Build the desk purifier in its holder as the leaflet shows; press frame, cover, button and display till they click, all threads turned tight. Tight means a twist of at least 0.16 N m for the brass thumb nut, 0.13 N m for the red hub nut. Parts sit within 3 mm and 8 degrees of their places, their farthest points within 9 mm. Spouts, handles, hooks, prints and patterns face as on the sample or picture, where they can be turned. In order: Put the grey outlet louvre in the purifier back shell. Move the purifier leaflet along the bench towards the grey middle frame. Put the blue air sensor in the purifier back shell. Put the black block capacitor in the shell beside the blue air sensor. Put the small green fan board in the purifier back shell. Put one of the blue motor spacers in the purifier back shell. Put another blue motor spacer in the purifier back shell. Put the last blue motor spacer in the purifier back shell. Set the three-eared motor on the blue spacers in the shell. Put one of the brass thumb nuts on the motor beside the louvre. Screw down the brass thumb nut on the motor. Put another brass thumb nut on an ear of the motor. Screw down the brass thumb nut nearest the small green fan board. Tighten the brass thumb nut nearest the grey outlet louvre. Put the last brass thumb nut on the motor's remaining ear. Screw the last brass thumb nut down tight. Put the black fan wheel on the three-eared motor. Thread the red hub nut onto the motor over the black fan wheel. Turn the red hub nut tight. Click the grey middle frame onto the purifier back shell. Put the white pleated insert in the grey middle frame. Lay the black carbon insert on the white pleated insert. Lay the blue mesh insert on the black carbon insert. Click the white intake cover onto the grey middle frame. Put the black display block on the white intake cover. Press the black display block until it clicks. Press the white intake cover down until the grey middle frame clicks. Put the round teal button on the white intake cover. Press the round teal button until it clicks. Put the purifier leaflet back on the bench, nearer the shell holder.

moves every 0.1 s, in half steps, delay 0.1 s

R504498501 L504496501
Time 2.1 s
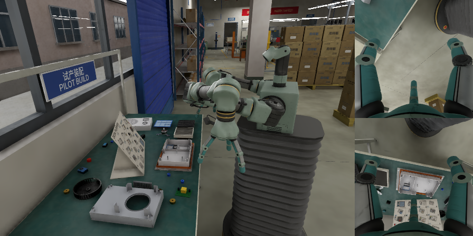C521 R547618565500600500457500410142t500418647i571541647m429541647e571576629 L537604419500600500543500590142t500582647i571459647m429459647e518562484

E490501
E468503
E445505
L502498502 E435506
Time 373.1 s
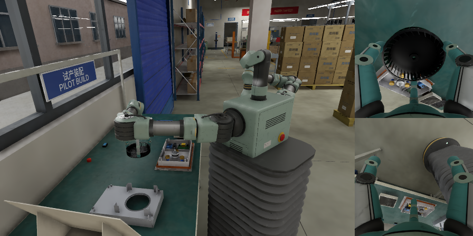C521 R609625594499600500476500403142t500418647i571541646m429541646e678583593 L441648521497600505406495534124t500571647i560465647m440466647e449585448

L653496559500556497500e504488585
L652496561501556498500
L652498561501556498500
L644498558500554500500
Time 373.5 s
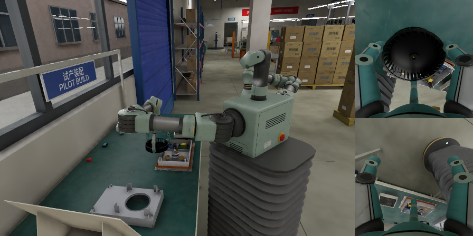C521 R609624594499600500476500403142t500418647i571541646m429541646e678583593 L466647531499600505421496561124t500571647i560465647m440466647e449582460

L633500552500552500500
L600510537500538500500
L562522521501522498500t500490502i485510502m515510502
L527530508
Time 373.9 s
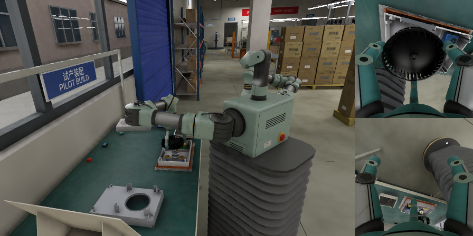C521 R610625594499600500476500403142t500418647i571541646m429541646e678583593 L489648541500600505444496583124t500571647i560465647m440466647e452582477

L509530502
L502520497
hold
hold
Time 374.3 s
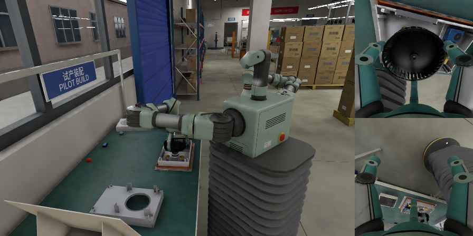C521 R610625594499600500476500403142t500418647i571541646m429541646e678583593 L492653542501600505445496584124t500572647i560466647m440466647e453585480

L500498497
hold
L500498497500502500500
hold
L500498497
hold
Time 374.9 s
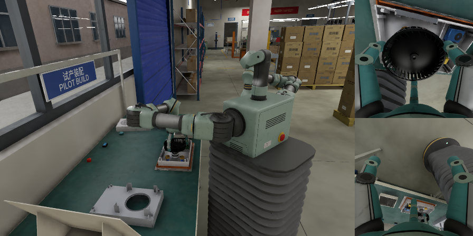C521 R610625594499600500476500403142t500418647i571541646m429541646e678583593 L492653542501600505446496584124t500572647i560466647m440466647e453586480

hold
hold
hold
L498498496
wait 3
L500498497
L500502497
L499506494
